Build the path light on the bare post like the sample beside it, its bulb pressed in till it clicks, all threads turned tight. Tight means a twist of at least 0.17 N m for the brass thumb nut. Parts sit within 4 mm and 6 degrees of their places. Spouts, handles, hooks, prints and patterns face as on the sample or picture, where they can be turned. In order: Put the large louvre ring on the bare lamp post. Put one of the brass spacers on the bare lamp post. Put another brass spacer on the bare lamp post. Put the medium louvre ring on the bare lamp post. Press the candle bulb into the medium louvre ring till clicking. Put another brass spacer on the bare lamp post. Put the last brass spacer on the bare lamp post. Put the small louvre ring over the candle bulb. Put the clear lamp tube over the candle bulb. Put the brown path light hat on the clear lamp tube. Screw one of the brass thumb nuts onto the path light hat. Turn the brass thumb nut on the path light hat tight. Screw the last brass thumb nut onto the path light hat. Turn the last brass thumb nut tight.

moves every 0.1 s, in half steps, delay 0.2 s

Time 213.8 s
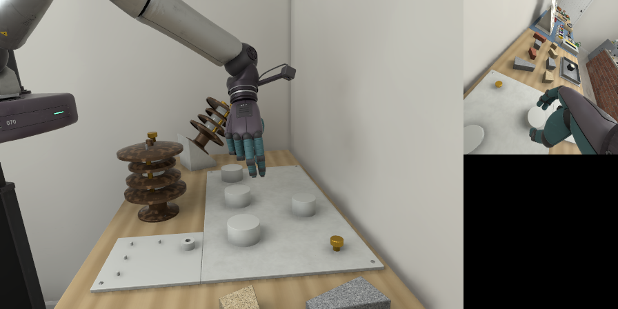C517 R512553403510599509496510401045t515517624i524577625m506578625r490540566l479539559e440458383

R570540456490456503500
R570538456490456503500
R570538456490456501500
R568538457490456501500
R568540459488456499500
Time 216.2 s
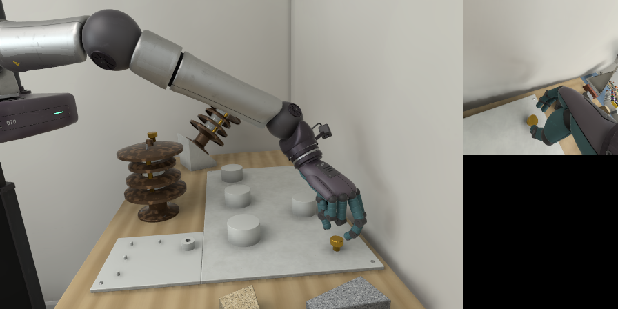C517 R545580383503600496564495423034t515523624i524572625m506571625r490540566l479539559e447488389

R498516498t500504500i500496500m500495500
Rt500504500i500496500m500495500
Rt500504500i500496500m500495500
R496498500t500504500i500496500m500495500
Rt500499500i500496500m500500499
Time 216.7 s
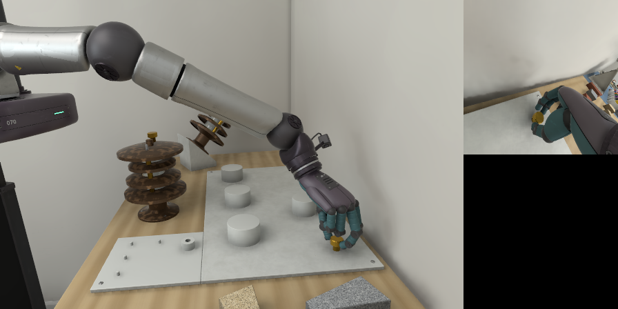C517 R545584383503600497564495423022t515528625i524566625m506564625r490540566l479539559e447491390

Ri500496500m500501499
Ri500496500
Ri500495500
Ri500497500
Rt500507499i500499500m500499500
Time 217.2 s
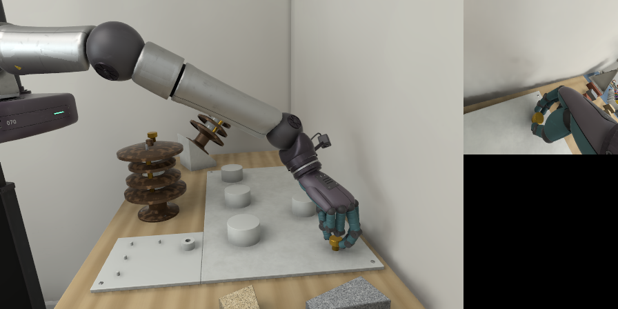C517 R545584383503600496564495423021t515526625i524560626m506564625r490540566l479539559e447491390

Rt501510498i499499499m500497499r500500497l500500498
R498496498l501500497
R498482498t501509498i499495498m500496499r500500497
R496466498t501509498i499493498m500495499r500500497l501501498
R486448503500498500500t501511497m500494498r500500497l500500498
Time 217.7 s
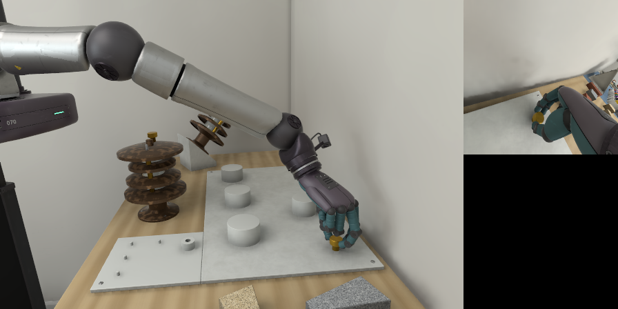C517 R545583383503600496564495423018t515529624i524561625m506564625r491540563l479539557e447490390

R471438511500494500500l500500498
R442436522498486500500r500500497l500500498
R413438535498478500500l500501498
R390444544500474500500t501512497r499501497l500501498e455388440
R382446547500472502500t501513497i499493498l500501498
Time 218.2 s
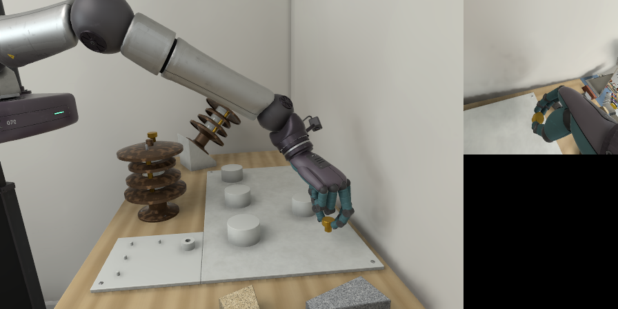C517 R538572387504600496569494428017t515529624i524560625m507563625r491540559l479540553e443474382

R380448547500472502500t501515496i499492498m499493498
R381446549500472502500t501516495i499492497m499493497r500501499l500501499
R379446549500472502500l500501499e443408472
R381446549500470502500i498492497r500502499e443418478
R381446549500470502500e439422478
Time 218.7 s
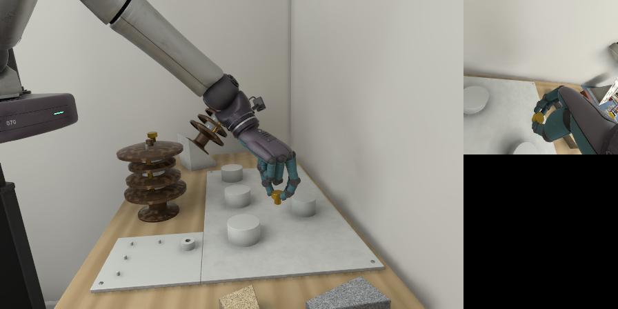C517 R513560397504600496582494443016t515530624i524559625m506563625r490541557l478542551e432451373

R383446549500470502500
R381446551500472500500
R381446551498472500500
R381446551498472500500e434430503
R383446549498470502500e430432505
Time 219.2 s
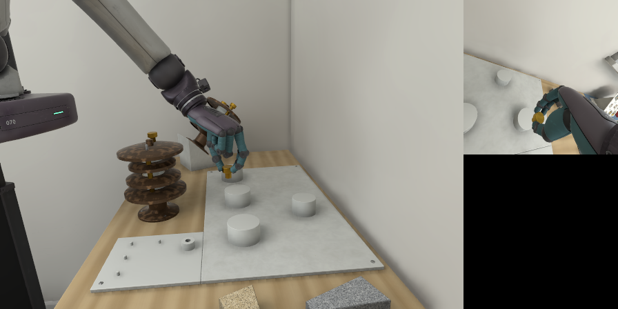C517 R488549407505600496592494462016t515530624i524560625m506563625r490542556l478542551e419434371

R383446549500472502500e424432508
R383446549500472502500e422428518
R383446549500472500500e414426527
R385448549500472500500e407426536
R392454546500472500500e406432542
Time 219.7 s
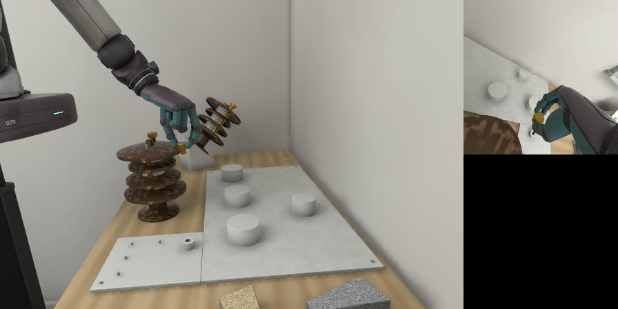C517 R463537418506600496598494482016t515530624i524560625m506563625r490542556l478542551e403419374

R404464540500476502500e414442543
R429484528500482502500
R456502517
R481510508500496500500
R494508503500498500500
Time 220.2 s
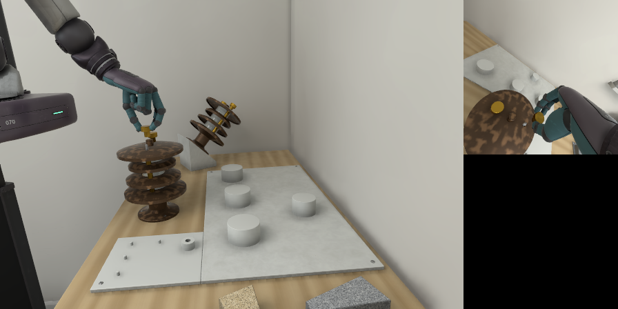C517 R444531426506600497600494498016t515530624i524560625m506563625r490542556l478542551e388409380

Rt502513497i499493498m500494498r500501500
Rt502510497i499494498m500495498
hold
Rt501511497
hold
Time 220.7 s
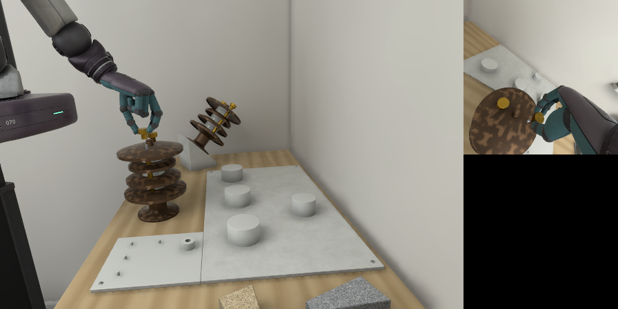C517 R443532426506600497600494499017t515529624i524560625m506563625r490543556l478542551e390410379

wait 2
R498504500
R500510502502500500500
R500514502
R502514502502500500500
R500514502502500500500
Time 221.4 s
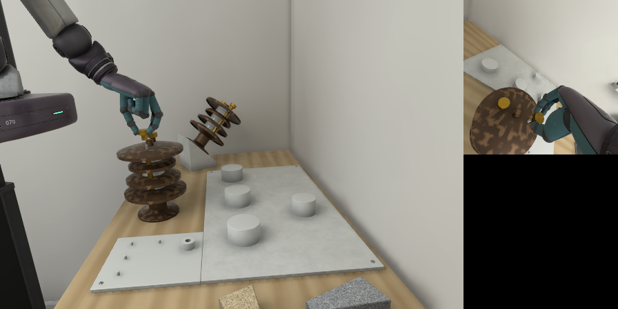C517 R444533426506600498600494499017t515529624i524560625m506563625r490543556l478542551e393412378

R498516500
R498518500
R498516500
R498512500
hold
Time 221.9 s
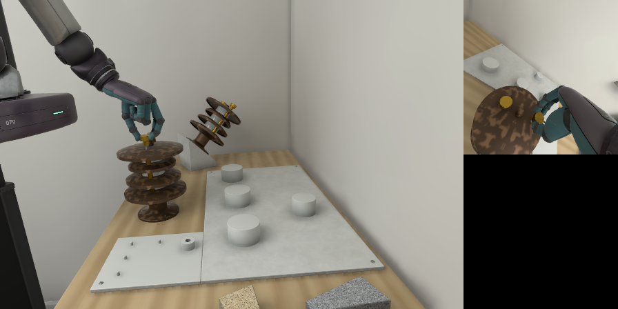C517 R444537427506600499600494499017t515529624i524560625m506563625r490543556l478542551e399417374

hold
hold
R498500498500500502500
R498500496501500506500
R498500496503500510500
R498500496503500510500t500513497i499493498
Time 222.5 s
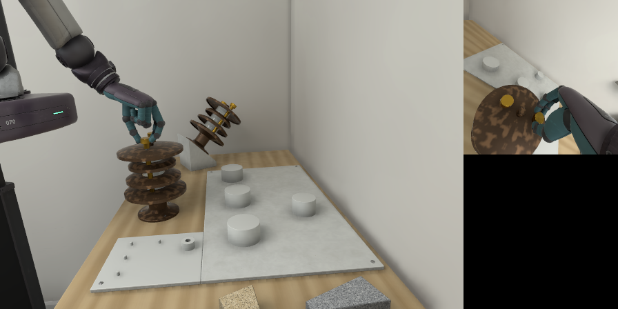C517 R444538427505600499600495499017t515529624i524560625m506563625r490543556l478542551e399417374

Rt500515496i498492497m500494498
Rt501516496i498491497m500493498
Rt501517495m500493497
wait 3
R498502496500508500500
R498502496500542500500e536510516
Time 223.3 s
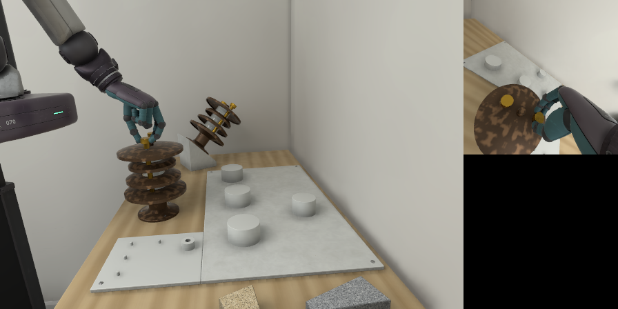C517 R444538427501600500600499499016t515530624i524560625m506563624r490543556l478542551e397415375

R498502496500582500500
R498500496500612500500
R498500496500624502500e598530568
R498500496500628502500
R496500496500628502500
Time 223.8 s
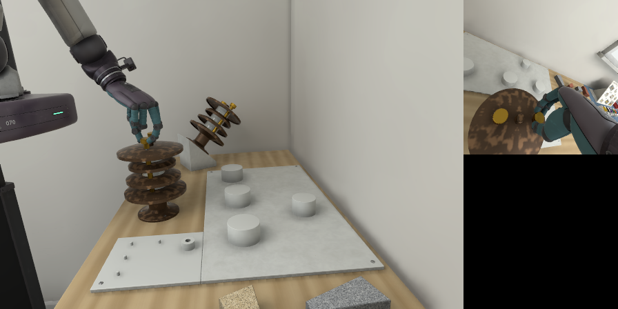C517 R444538427501600501584500446016t515529624i524559625m506563624r490543556l478542551e410418384

R496500496498626500500
R496500498498626500500e558542530
R494500499498626502500t500514496i499493498m500495499
R494500499500626502500t501516495i498492497m500494498
R494500499500624502500t501517495i498491497m500493498
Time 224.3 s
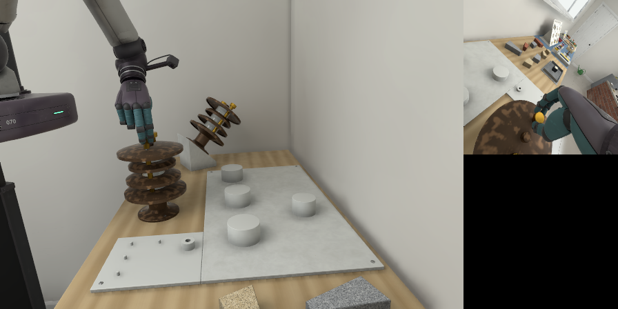C517 R444538426501600500505500400016t515530624i524559625m506563624r490543556l478542551e424426392

R494500499502624500500
R494500499502626500500
R496500498502626500500
R496500500502626500500
R496500500502618500500
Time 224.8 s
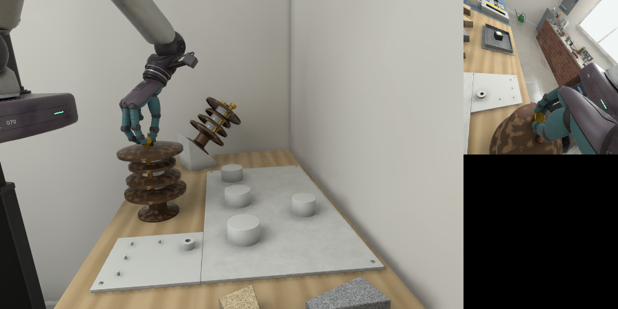C517 R444538426500600499423500436016t515530624i524560625m506563625r490543556l478542551e427431389

R496500500502584500500
R498500500502544500500
hold
R498500502t501515496i499492497m500494498
Rt501516495i498491497m500493497
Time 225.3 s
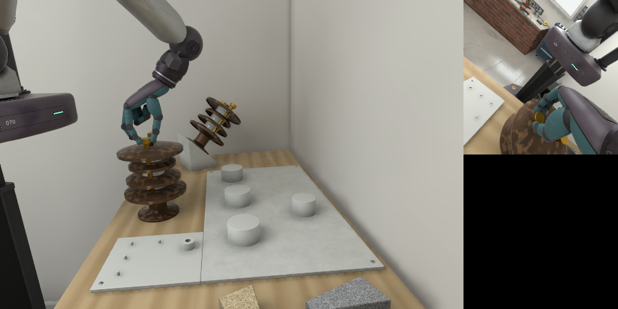C517 R444538426499600500401499488016t515530624i524560625m506563625r490543556l478542551e425432383

Rt501513497i499493498m500495498
R498500502500494498500t500504499i499498499m500498499
R498500502500486498500t500499500i500501500m500501500
R498500502500452498500t500497500i500503500m500503500
R498500502500416500500t500495500i500505500m500505500e519506528
R498500502500386500500t500495500i499508500m500506501r500498503l500498504
R498500500500374500500t500498500i499507500m500503501r500497504l500499503
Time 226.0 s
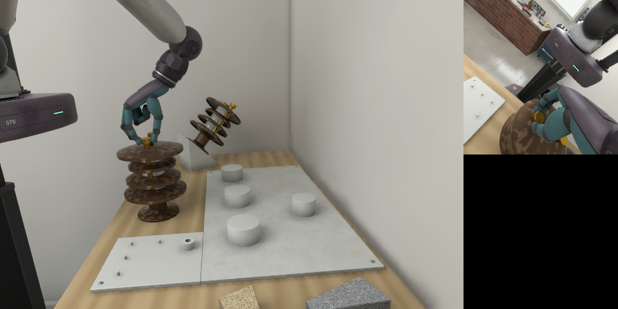C517 R444538426500600500403500474021t515527625i524562625m506565625r490543556l478542551e426432385

R498498498500370500500i500504500r500498507l501498506
R498498498500370500500t500501500m500499500l500500503
R498498500500370500500i500499500r500500504l500500503
R498498500500372498500i500499500r500500502l500500502
R498498500500372498500r500500502e467468493
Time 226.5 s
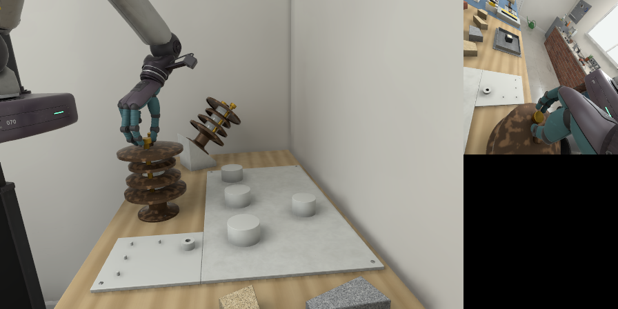C517 R444538426500600500463500407030t515524625i524570625m506569626r490540563l478540557e426429392

R498498498500372498500r500500502
R496498498500372500500l501500501
R496498498500372500500
R496498500500372498500l500499501e422464444
R496498500500370498500l500499501
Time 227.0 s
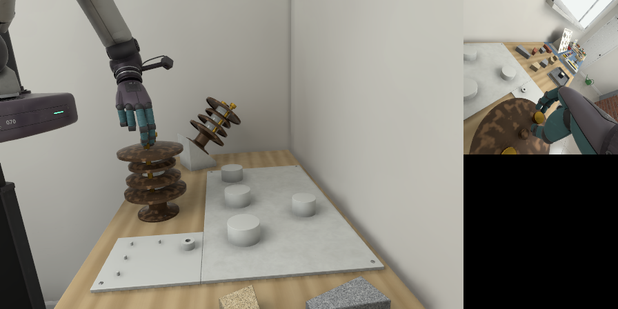C517 R444538426500600500555500417029t515525625i524569625m506569625r490540566l479540559e416421388

R496498498500370498500e397476423
R496498496500370500500
R496498496500372500500
R496498496502372500500
R498498496502372500500
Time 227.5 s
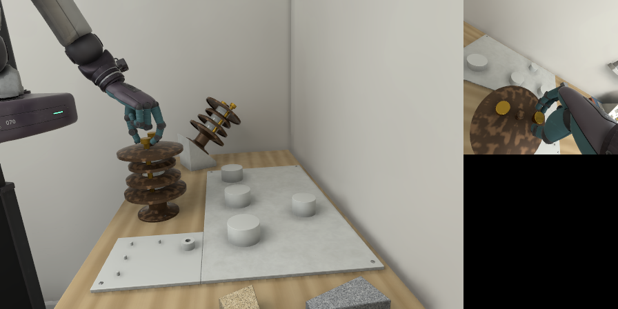C517 R444538427500600500600500498029t515525625i524569625m506569625r490540566l479539560e396415374

R500500496502372500500
R499500494502372500500
R501500494502370500500e528528477
R501498494502372500500
R502498496500372500500
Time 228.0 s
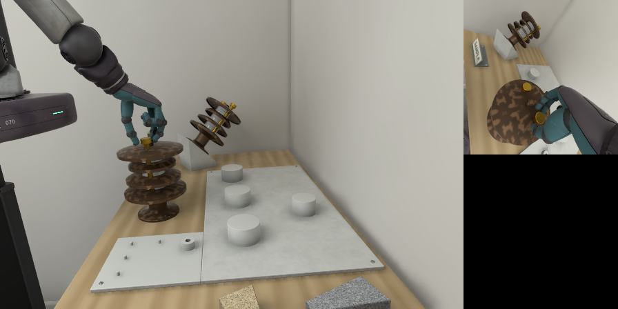C517 R443538427500600500559500581029t515525625i524569625m506569625r490540566l479539560e389418366

R502498498500372502500
R502500498500378502500
R502500498500414502500
hold
hold
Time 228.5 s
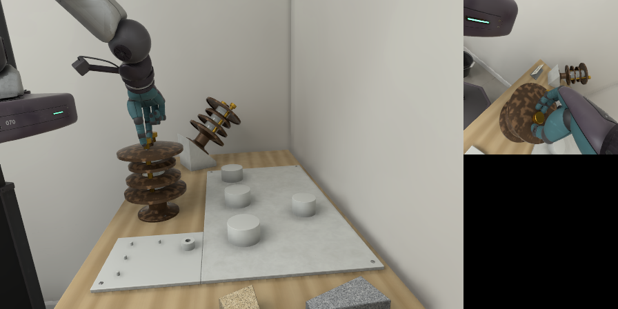C517 R443538426500600500468500595029t515525625i524569625m506569625r490540566l479539560e404427365

hold
R498498500500500500500
Rt500506500i500495500m500495500
hold
Rt500506500i500495500m500495500
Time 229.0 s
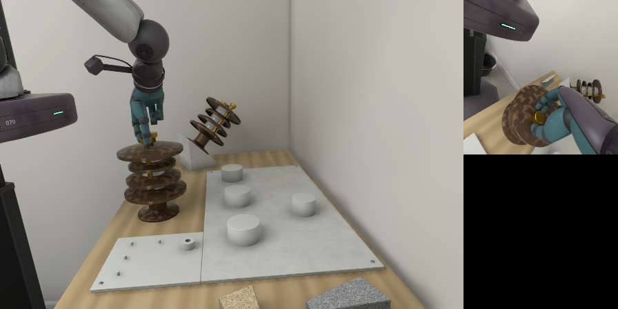C517 R444538426500600500458500591029t515525625i524568625m506569625r490540566l479539560e405427365

Rt500502500i500495500
Rt500500499i500495500m500499500
Rt500505499i500498500m500497499
Rt501512497i499496499m500494498r500500498l500501498
Rt501515496i499495498m500493497r500500497l501500497
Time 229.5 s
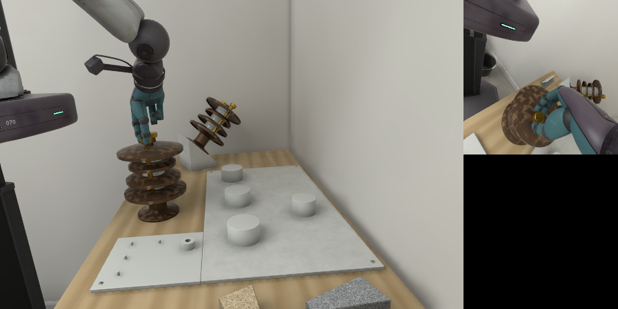C517 R444538426500600500458500591020t515528625i524562626m506565626r490540566l479539560e405427365

R498500500500508500500l501500497
R498500500500542500500t501514496i499494497m499492497r500500497l501501497
R498498500500584500500r500500497l501500497
R498498500500616500500t501514496r500500497l500500498
R498498502500628500500t501515496i499493498r500500497l500500498
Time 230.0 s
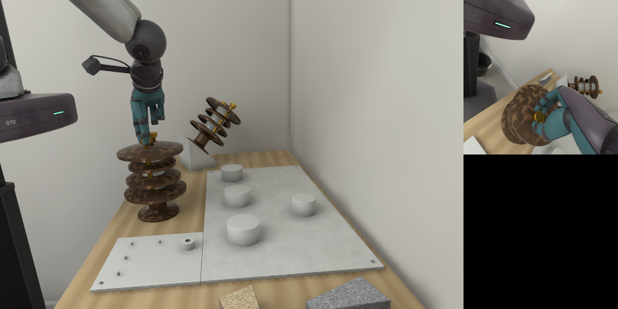C517 R444538426500600500477500597017t515530624i524562625m506564625r490540562l479540555e401425365

R498498502500630498500r500500497l500500498
R500498500500630498500l500501498
R500498500500628498500t501516495r500501498l500501498
R500500500500628498500t502518494i498493498m500492496e494486515
R500500500500628498500t502519494m500491496r499501499l500501499e526494521
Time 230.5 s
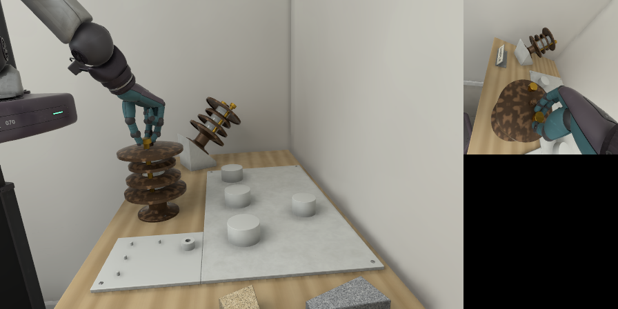C517 R444538426500600500567500575017t515530625i524561625m506563625r491540558l479540552e388417367

R500500498500630500500r499501499e558500534
R500498498498630500500i499492498m500491497l500501499e586504551
R500498498498630500500r500501499
R500498498498630500500
R500498498498630498500e607528577
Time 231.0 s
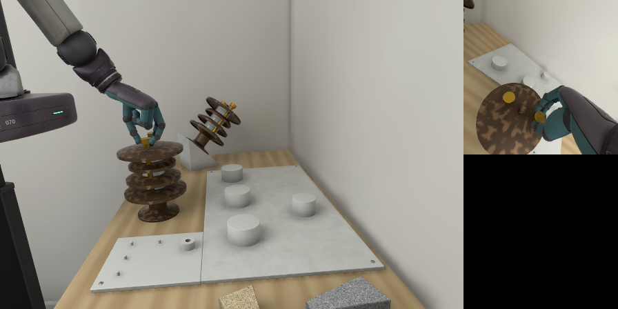C517 R444538427500600501599501488017t515531624i524562625m507564626r490542557l478542551e400417375

R500498498498630500500
R500498498498628500500
R500498498498628502500
R498500498498630502500e562540536
R498500498500630500500
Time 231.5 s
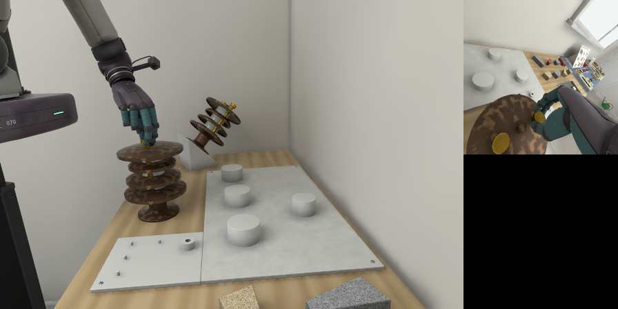C517 R444538426501600500547500412016t515530624i524561625m507563626r490542556l478542551e419423389

R498500496500630500500
R498498496500630500500
R498498496500630502500
R496498496500630500500e511528471
R496500498500628500500
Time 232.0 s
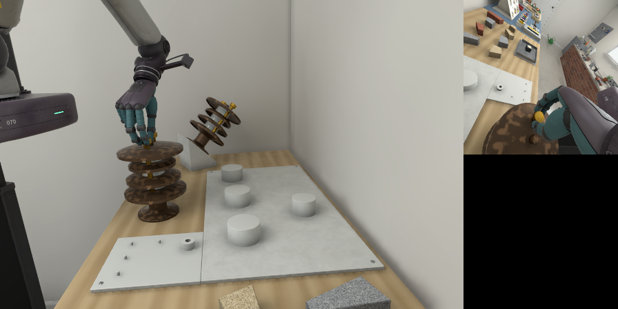C517 R444538426500600500454500411016t515530624i524561625m507563626r490542556l478542551e427430391

R496500498502628500500
R496500498502622500500
R496498498502586500500
R496498498500544500500
hold
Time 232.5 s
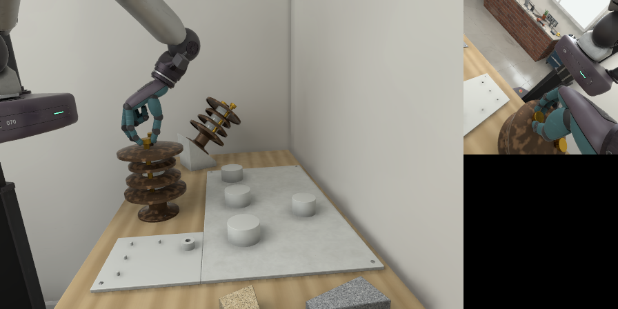C517 R444538426500600500402500482016t515530624i524561625m507563626r490542556l478542551e426433382

hold
R498498500502500500500
hold
hold
R496498500500496500500t501514496i499494498m499493497r500501500
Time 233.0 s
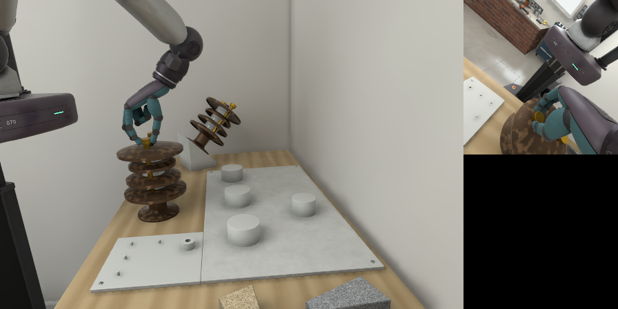C517 R444538426499600500401499487016t515530624i524561625m507563626r490542556l478542551e425433381

R496498500500488500500t500505499i499498499m500498499
R496498500500454500500t500499500i500501500m500501500r500499500
R498500500500418498500t500497500i500503500m500503500r500499500
R498500500500388498500t499495500i500505500m500505500
R498500500500376498500t499495500i500506500m500506500r500500503l500498504
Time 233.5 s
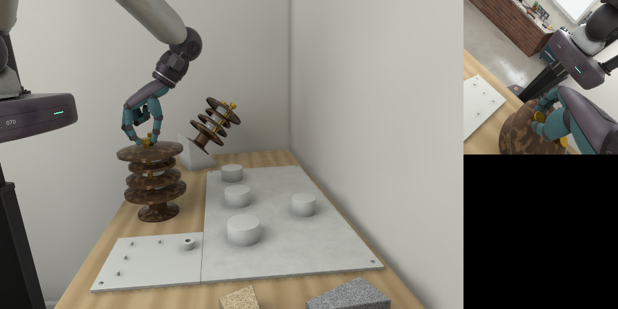C517 R444538426500600500406500466020t516528625i524563625m506565626r490542556l478542551e426433384

R498498500498370500500t499497500m500503500r500499504l500499503
R498498500498370500500t500499500r500499507l501498506
R498498498498370500500t500501500l500500503
R498498498500370500500r500500504l500500503e476472503
R498498498500370500500l500500502
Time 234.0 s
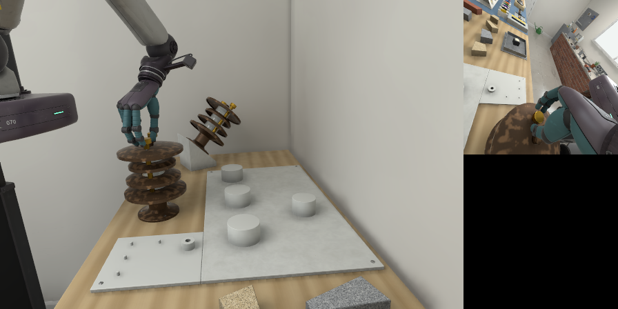C517 R444539426500600500473500404030t515524625i524569625m506569626r490540563l479540556e427430392

R498498500500372500500r500500502
R496498500500372498500
R496498500500372498500l500500501e433464453
R496498498500370498500
R496498498500370500500
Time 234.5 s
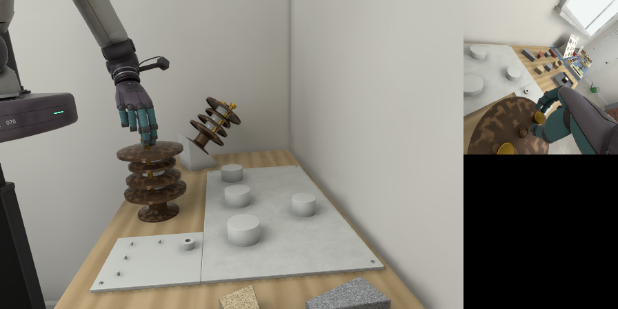C517 R444539426500600500563500423029t515525625i524569625m506569626r490540566l478540558e417422387

R496498498500370500500e395472423
R494498499500370500500l501499501
R496498498502372500500
R498498496502372500500
R500498496502372500500
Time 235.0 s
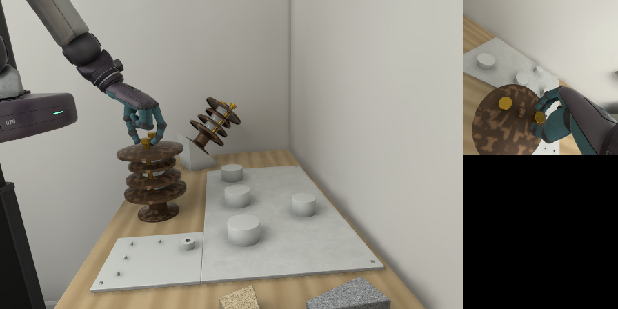C517 R444539427499600499600501509029t515525625i524569625m506569626r490540566l479539560e396416373

R499498494502370500500
R499498494502370500500
R499500494502370500500e528524483
R501500494502372500500
R502500496502372502500
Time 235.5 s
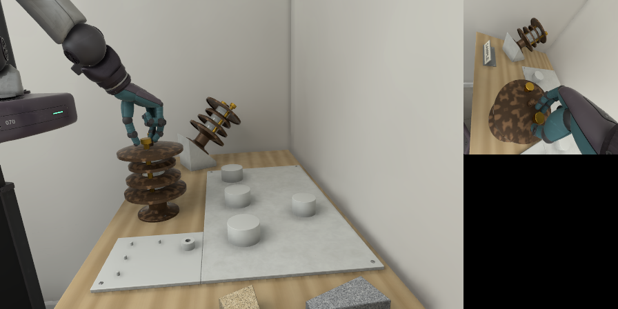C517 R443538427500600500549500587029t515525625i524569625m506569626r490540566l479539560e390418366

R502498498500372502500
R502498498500378502500
R502498498500414500500
R500500498500456500500
hold
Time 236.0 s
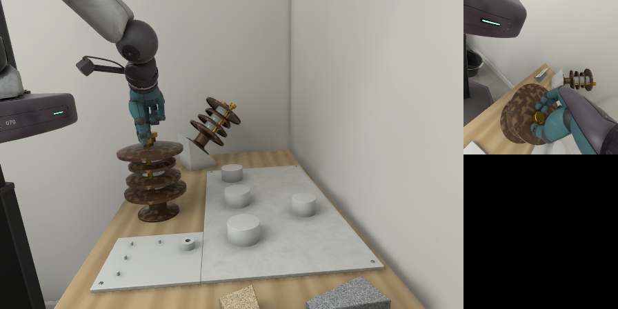C517 R444538426500600501462500592029t515525625i524569625m506569626r490540566l479539560e404426366

R498498500
hold
Rt500506500i499494500m500494500
hold
Rt500506500i500494500m500494500
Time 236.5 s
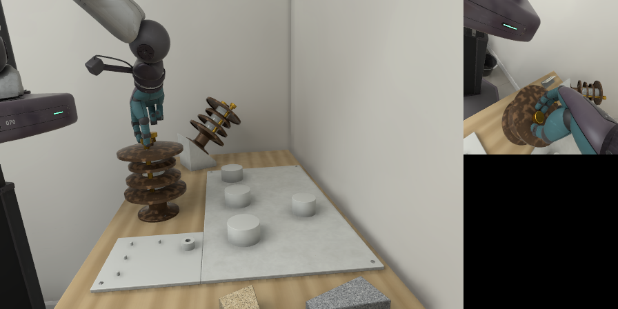C517 R444538426500600500457500590027t515526625i524568626m506568626r490540566l479539560e406427366

Rt500501500i500494500m500499500
Rt500505498i500498499m500497498
Rt500512496i499496498m500494497r500500498l500501498
Rt501517495i499494498m500492497r500500497l501500497
Rt501513496i499494498m500493497l501500497
R498498500500506500500r500500497l501500497
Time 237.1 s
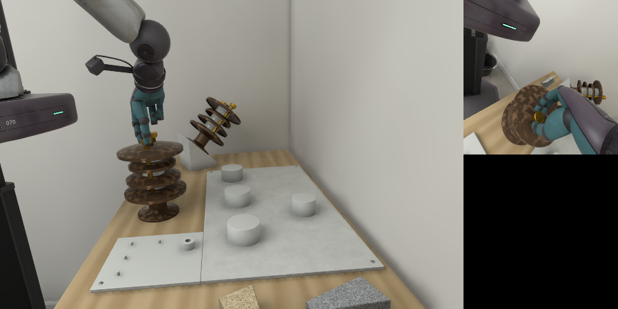C517 R444538426500600500457500590018t515530624i524563625m506564625r490540565l479539559e406427366

R496498500500542500500t501513496r500500497
R496498500500584500500l500500498
R496498500500616500500t501514496m499493498r500500497l500500498
R498498500500628500500l500500498
R498498500500630500500i499494498r500501497l500501498
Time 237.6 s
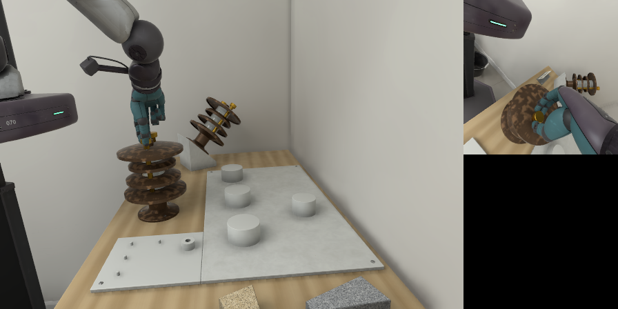C517 R444538426500600500485500599017t515530624i524562625m507564625r491540561l479539555e398423365

R498498500500630498500t502516495m500492497l500501498
R498498500500630498500
R500498500500630498500t502518495i499493498r499501499l500501499e491490509
R500498500500630500500m499491497r499501499
R500498500500630500500l500501499e559504528
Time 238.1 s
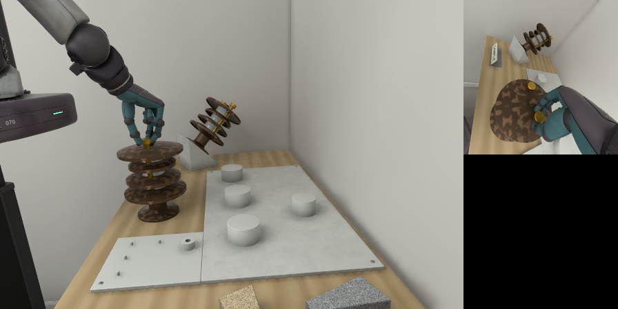C517 R444538426500600500573500569017t515530624i524562625m507564625r491541557l479540552e388417367

R500498500498628500500i498493498r500501499
R500498500498628498500e607514563
R500498500498628498500
R500498498498630498500
R500498498498630500500e598534574
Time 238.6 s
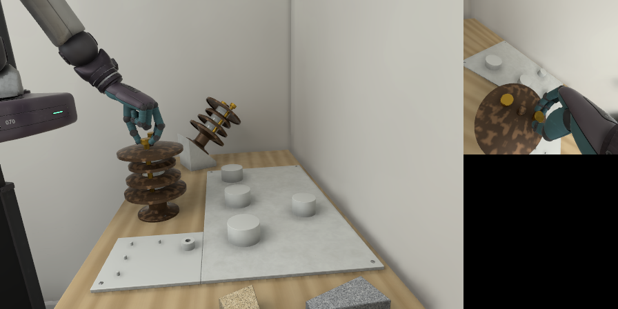C517 R444539427500600501598500480017t516531625i524562625m506564626r490542556l478542551e405419377

R500498498498630502500
R500500498498630502500
R500500498500630500500
R498498498500630500500e549540521
R498498496500630500500
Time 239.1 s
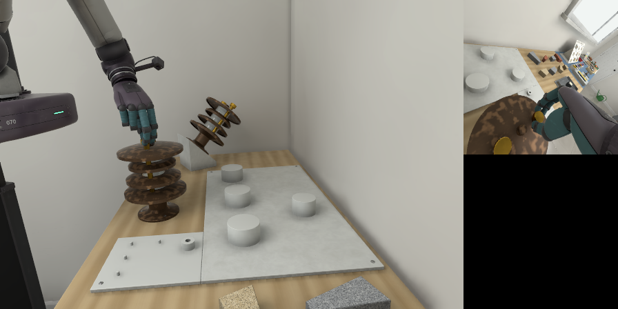C517 R444539426500600500539500408017t516530625i523562625m506563626r490542556l478542551e422426390

R498498496500630502500
R498500496500630502500
R496500496500630500500
R496498496500630500500
R496498498500630500500
